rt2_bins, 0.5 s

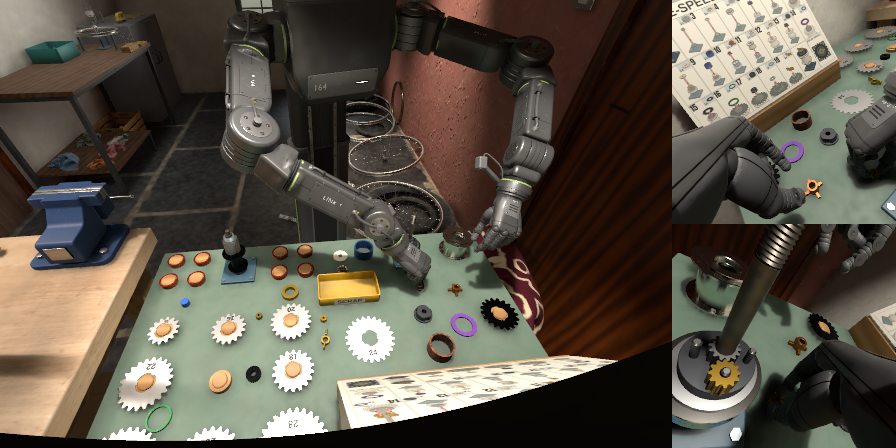R 530 24 813, -9 8 -99, 70 71 0, 0, tips 13 31 105, 13 52 105, 5 37 57, -8 33 51, -18 33 46. L 578 132 929, -17 -30 -94, -88 48 0, 11, tips 12 -22 105, 12 -56 106, 6 -36 63, -8 -34 55, -18 -33 50. Base. Camera 910 -321 1404, -70 27 -66, 36 93 0

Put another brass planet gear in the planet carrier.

0 128 128 136 128 128 132 255 128 128 128 128 128 128 128 129 126 128 129 126 128 129 126 128 128 128 128 128 128 219 128 128 128 128 128 128 128 128 128 128 128 128 128 128 128 128 128 128
